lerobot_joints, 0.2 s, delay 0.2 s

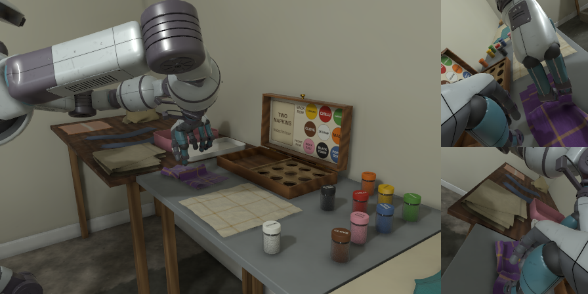R joints -35 132 50 112 120 -30 -34, 659 -106 88, 0 2 -100, 25 97 2, 33, tips 21 31 154, 30 85 155, 6 85 154. L joints 101 31 -69 92 84 -64 -24, 774 -41 96, 6 -1 -100, -21 98 -3, 19, tips 21 -38 153, 30 -77 155, 6 -77 155. Torso joints 379. Base. Camera 23 -1224 497, 56 78 -28, 81 -59 -4
{"right_j1.pos": -35.4, "right_j2.pos": 132.4, "right_j3.pos": 50.4, "right_j4.pos": 112.3, "right_j5.pos": 119.8, "right_j6.pos": -29.7, "right_j7.pos": -33.9, "right_grip.pos": 28, "right_thumb_x.pos": 21.0, "right_thumb_y.pos": 31.2, "right_thumb_z.pos": 153.5, "right_index_x.pos": 29.9, "right_index_y.pos": 84.9, "right_index_z.pos": 154.6, "right_middle_x.pos": 5.9, "right_middle_y.pos": 85.2, "right_middle_z.pos": 154.3, "left_j1.pos": 101.0, "left_j2.pos": 30.5, "left_j3.pos": -68.9, "left_j4.pos": 92.2, "left_j5.pos": 84.2, "left_j6.pos": -63.6, "left_j7.pos": -23.5, "left_grip.pos": 16, "left_thumb_x.pos": 21.0, "left_thumb_y.pos": -38.3, "left_thumb_z.pos": 153.1, "left_index_x.pos": 30.2, "left_index_y.pos": -77.3, "left_index_z.pos": 154.5, "left_middle_x.pos": 5.9, "left_middle_y.pos": -77.4, "left_middle_z.pos": 154.5, "t1.pos": 379.4, "forward.pos": 0.0, "left.pos": 0.0, "turn_left.pos": 0.0}

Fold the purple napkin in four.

{"right_j1.pos": -23.5, "right_j2.pos": 137.5, "right_j3.pos": 35.3, "right_j4.pos": 116.6, "right_j5.pos": 105.6, "right_j6.pos": -16.7, "right_j7.pos": -2.9, "right_grip.pos": 32, "right_thumb_x.pos": 20.9, "right_thumb_y.pos": 28.8, "right_thumb_z.pos": 153.5, "right_index_x.pos": 29.9, "right_index_y.pos": 87.8, "right_index_z.pos": 154.4, "right_middle_x.pos": 5.8, "right_middle_y.pos": 87.2, "right_middle_z.pos": 154.3, "left_j1.pos": 101.2, "left_j2.pos": 33.5, "left_j3.pos": -69.9, "left_j4.pos": 98.3, "left_j5.pos": 74.6, "left_j6.pos": -61.6, "left_j7.pos": -3.7, "left_grip.pos": 21, "left_thumb_x.pos": 21.4, "left_thumb_y.pos": -35.9, "left_thumb_z.pos": 153.1, "left_index_x.pos": 30.2, "left_index_y.pos": -80.8, "left_index_z.pos": 154.5, "left_middle_x.pos": 5.8, "left_middle_y.pos": -81.0, "left_middle_z.pos": 154.5, "t1.pos": 379.1, "forward.pos": 0.0, "left.pos": 0.0, "turn_left.pos": 0.0}
